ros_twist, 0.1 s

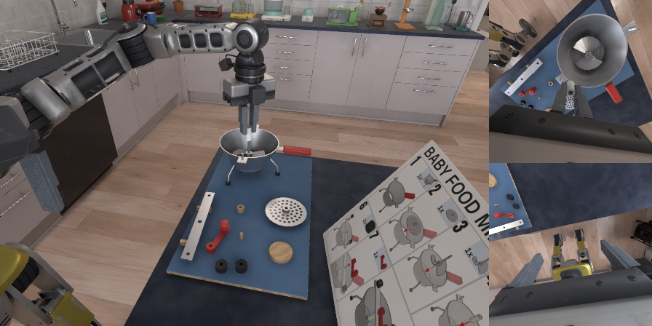R 331 -80 1222, 0 0 -100, 0 -100 0, 110. L 469 422 1097, 0 -1 -100, 78 63 -1, 15. Base. Camera 574 -219 1438, -14 81 -57, 98 18 2

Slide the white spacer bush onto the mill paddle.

right_twist: {linear: {x: 0.000, y: 0.000, z: 0.000}, angular: {x: 0.00, y: 0.00, z: 0.00}}
right_gripper: {position: 0.110}
left_twist: {linear: {x: -0.021, y: 0.178, z: -0.012}, angular: {x: 0.00, y: 0.00, z: 0.00}}
left_gripper: {position: 0.000}
cmd_vel: {linear: {x: 0.000, y: 0.000}, angular: {z: 0.00}}
